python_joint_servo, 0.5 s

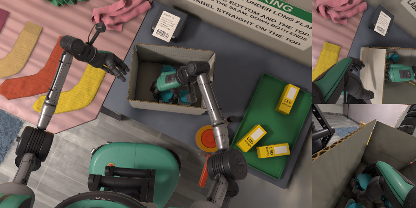R joints 40 29 -44 66 84 -88 -65, 435 -148 82, -32 -4 -95, 0 100 -4, 51, tips 15 13 124, 21 79 125, 4 80 125, -12 79 122, -28 90 109. L joints 41 8 -23 64 56 -96 59, 492 11 175, -57 -73 -38, -53 -3 85, 80, tips 15 1 125, 21 -94 125, 4 -94 125, -13 -95 122, -27 -96 107. Torso joints 385. Base. Camera 269 -131 1199, 12 2 -99, 8 -100 -1
right.servo_j([0.701, 0.500, -0.761, 1.156, 1.458, -1.528, -1.130])
right.gripper.move(0.051)
right.move_thumb(0.015, 0.013, 0.124)
right.move_index(0.021, 0.079, 0.125)
right.move_middle(0.004, 0.080, 0.125)
right.move_ring(-0.012, 0.079, 0.122)
right.move_little(-0.028, 0.090, 0.109)
left.servo_j([0.715, 0.133, -0.405, 1.122, 0.983, -1.673, 1.033])
left.gripper.move(0.080)
left.move_thumb(0.015, 0.001, 0.125)
left.move_index(0.021, -0.094, 0.125)
left.move_middle(0.004, -0.094, 0.125)
left.move_ring(-0.013, -0.095, 0.122)
left.move_little(-0.027, -0.096, 0.107)
torso.move(0.385)
base.move(0.000, 0.000, 0.000)

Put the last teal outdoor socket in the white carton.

right.servo_j([0.694, 0.478, -0.769, 1.103, 1.444, -1.502, -1.172])
right.gripper.move(0.036)
right.move_thumb(0.015, 0.023, 0.123)
right.move_index(0.020, 0.074, 0.125)
right.move_middle(0.004, 0.077, 0.125)
right.move_ring(-0.012, 0.076, 0.122)
left.servo_j([0.716, 0.133, -0.405, 1.119, 0.983, -1.672, 1.031])
left.move_thumb(0.015, 0.001, 0.124)
left.move_middle(0.004, -0.095, 0.126)
